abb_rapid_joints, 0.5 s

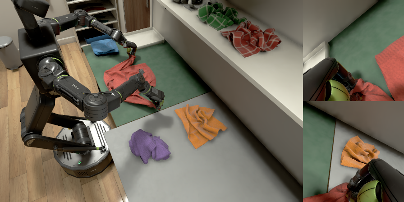R joints 105 69 -121 108 -129 60 -100, 503 -387 909, 0 0 -100, 90 -43 0, 0, tips 16 37 123, 21 51 125, 3 46 124, -13 47 122, -28 49 109. L joints 77 39 -94 93 43 -62 72, 574 170 847, -1 0 -100, -100 -6 1, 0, tips 16 -31 124, 22 -45 124, 3 -44 124, -12 -46 122, -27 -88 110. Torso joints 412. Base. Camera 151 -1047 1803, 28 59 -76, 90 -43 0
T_ROB_R: MoveAbsJ [105.4,69.1,-121.4,108.3,-128.5,59.8,-100.4], vmax, fine, tool0;
T_ROB_R: g_MoveTo 0.0;
T_ROB_R: Set_thumb [15.8,37.4,122.9];
T_ROB_R: Set_index [20.5,51.3,125.0];
T_ROB_R: Set_middle [2.7,45.5,124.5];
T_ROB_R: Set_ring [-12.7,47.0,121.7];
T_ROB_R: Set_little [-28.0,49.3,109.4];
T_ROB_L: MoveAbsJ [76.7,39.3,-94.5,93.4,43.1,-62.0,71.8], vmax, fine, tool0;
T_ROB_L: g_MoveTo 0.0;
T_ROB_L: Set_thumb [15.6,-30.6,123.6];
T_ROB_L: Set_index [21.5,-45.2,123.9];
T_ROB_L: Set_middle [3.5,-43.7,123.9];
T_ROB_L: Set_ring [-12.4,-46.0,121.7];
T_ROB_L: Set_little [-27.3,-87.7,109.7];
Set_torso [412.4];
Set_base [0.0,0.0,0.0];

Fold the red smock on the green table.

T_ROB_R: MoveAbsJ [105.3,69.6,-121.5,108.1,-128.7,59.5,-101.0], vmax, fine, tool0;
T_ROB_R: Set_thumb [17.9,58.4,113.9];
T_ROB_R: Set_index [19.7,38.7,119.5];
T_ROB_R: Set_middle [4.4,39.9,121.3];
T_ROB_R: Set_ring [-12.7,46.9,121.7];
T_ROB_R: Set_little [-27.7,49.9,109.4];
T_ROB_L: MoveAbsJ [79.5,46.8,-93.8,99.1,45.1,-66.3,74.2], vmax, fine, tool0;
T_ROB_L: Set_thumb [17.2,-52.2,116.2];
T_ROB_L: Set_index [19.2,-33.8,118.5];
T_ROB_L: Set_middle [4.4,-40.0,121.8];
T_ROB_L: Set_ring [-12.5,-46.6,121.9];
T_ROB_L: Set_little [-27.1,-88.9,109.7];
Set_base [-0.3,-0.1,0.0];
